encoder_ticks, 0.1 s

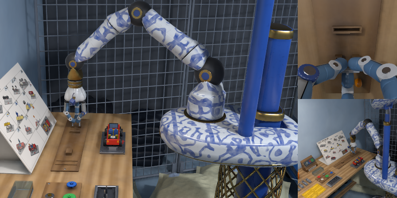R joints 24 51 14 86 -16 45 25, 573 -134 45, 0 0 -100, 88 -47 0, 6, tips 0 -9 147, 9 5 146, -12 7 147. Torso joints 541. Base. Camera 317 1403 765, -3 -93 -37, -100 1 5
2325,2633,2212,3029,1866,2555,2328,6,0,-9,147,9,5,146,-12,7,147,541,0,0,2048

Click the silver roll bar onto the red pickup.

2325,2633,2212,3029,1866,2555,2328,0,0,1,141,-4,-2,138,5,-3,137,541,0,0,2048
